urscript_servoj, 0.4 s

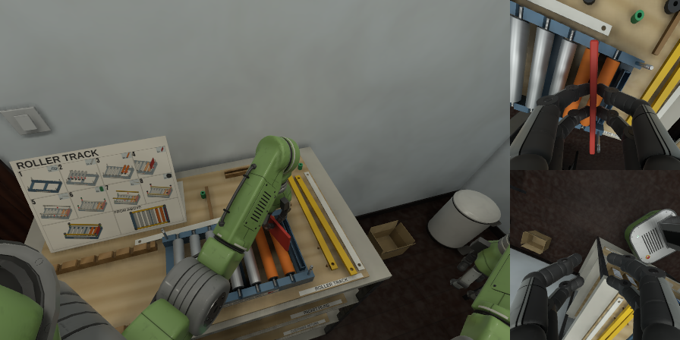R joints 32 -15 88 36 126 140 -54, 444 -425 1023, 0 0 -100, -85 53 0, 34, tips 18 -25 147, 18 24 146, -18 24 146, -18 -24 146. L joints -17 -8 73 50 115 153 -87, 497 68 1024, 0 1 -100, 77 -64 -1, 2, tips 18 7 146, 18 -11 146, -18 -11 145, -18 7 146. Torso joints 800. Base. Head 14 47. Camera 110 18 1647, 66 17 -73, 24 -97 0
servoj([0.5606, -0.2605, 1.5408, 0.6222, 2.1968, 2.4487, -0.9508]) # right
rq_move(187) # right
set_thumb([0.018, -0.025, 0.147]) # right
set_index([0.018, 0.024, 0.146]) # right
set_middle([-0.018, 0.024, 0.146]) # right
set_ring([-0.018, -0.024, 0.146]) # right
servoj([-0.3047, -0.1433, 1.2781, 0.8654, 2.0084, 2.6743, -1.5227]) # left
rq_move(252) # left
set_thumb([0.018, 0.007, 0.146]) # left
set_index([0.018, -0.011, 0.146]) # left
set_middle([-0.018, -0.011, 0.145]) # left
set_ring([-0.018, 0.007, 0.146]) # left
set_torso([0.800])
set_base([0.000, 0.000, 0.0000])
set_head([0.2441, 0.8216])

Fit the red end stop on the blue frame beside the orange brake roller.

servoj([0.5603, -0.2628, 1.5428, 0.6231, 2.1966, 2.4499, -0.9512]) # right
set_index([0.018, 0.025, 0.146]) # right
set_middle([-0.018, 0.025, 0.146]) # right
set_ring([-0.018, -0.025, 0.146]) # right
servoj([-0.4450, -0.0060, 1.1420, 0.8161, 2.1152, 2.5531, -1.6057]) # left
rq_move(255) # left
set_thumb([0.018, -0.014, 0.134]) # left
set_index([0.018, 0.019, 0.128]) # left
set_middle([-0.018, 0.019, 0.129]) # left
set_ring([-0.018, -0.022, 0.128]) # left
set_base([0.000, 0.000, 0.0002])
